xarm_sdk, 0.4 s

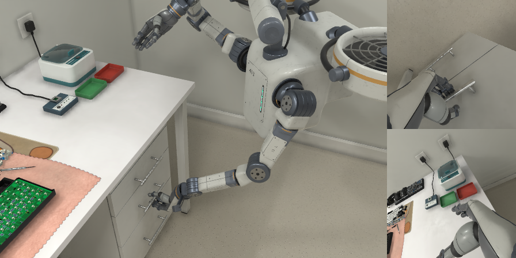R 406 -251 650, 67 55 -50, 37 -83 -42, 96, tips 15 -12 123, 21 106 124, 4 106 125, -13 107 122, -28 104 102. L 482 -79 63, 70 -71 -12, 8 -8 99, 24, tips 16 -29 123, 21 -67 125, 4 -70 125, -12 -68 122, -28 -70 109. Camera 694 990 1253, -27 -74 -62, -93 36 -2
right.set_servo_cartesian([406.1, -250.7, 649.5, -139.7, -49.3, -8.6])
right.set_gripper_position(850)
right.move_thumb(14.9, -12.0, 123.1)
right.move_index(21.1, 105.6, 124.2)
right.move_middle(3.9, 106.3, 125.3)
right.move_ring(-12.6, 106.7, 121.6)
right.move_little(-28.2, 104.3, 102.2)
left.set_servo_cartesian([482.4, -78.7, 62.8, 96.6, 0.2, 44.4])
left.set_gripper_position(215)
left.move_thumb(15.5, -29.3, 123.4)
left.move_index(20.8, -66.7, 125.3)
left.move_middle(4.0, -70.4, 125.1)
left.move_ring(-12.2, -67.9, 121.6)
left.move_little(-27.8, -69.6, 109.1)

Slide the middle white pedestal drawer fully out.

left.set_servo_cartesian([482.0, -78.6, 62.6, 96.6, 0.2, 44.4])
left.set_gripper_position(122)
left.move_thumb(15.2, -33.4, 124.2)
left.move_index(20.8, -58.9, 125.2)
left.move_middle(4.0, -62.7, 125.0)
left.move_ring(-12.7, -62.7, 121.7)
left.move_little(-27.9, -61.4, 109.1)
